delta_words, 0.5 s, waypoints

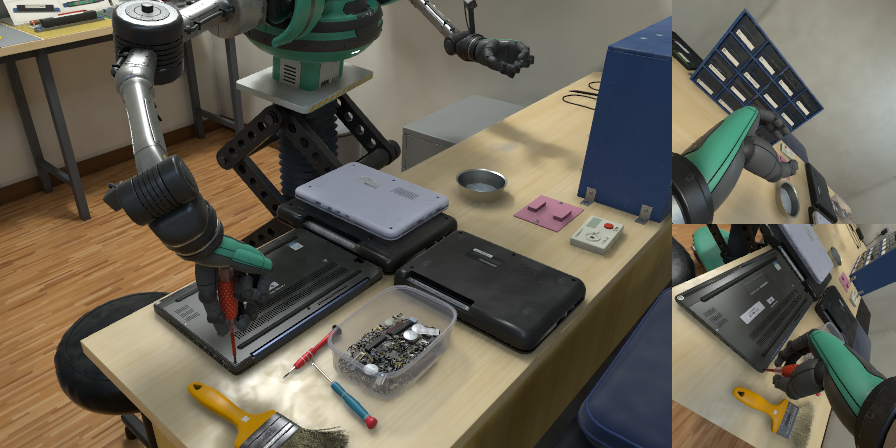R -143 496 594, -3 97 -23, 59 20 78, 10, tips 16 33 124, 24 58 125, 6 56 125, -10 44 56, -22 42 51. L 365 377 1314, -19 2 -98, -98 3 20, 42, tips 15 -18 124, 23 -75 126, 6 -75 125, -10 -40 66, -21 -39 60. Base. Camera 584, -1 51 86, 100 2 0

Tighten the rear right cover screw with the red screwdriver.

R left 2 tipaway 0 close 8t501517495i498491497m500496498r500500500l500500500 L left 1 down 1 near 1 open 1t500500500i500500500m500500500r500500500l500500500 B500501500
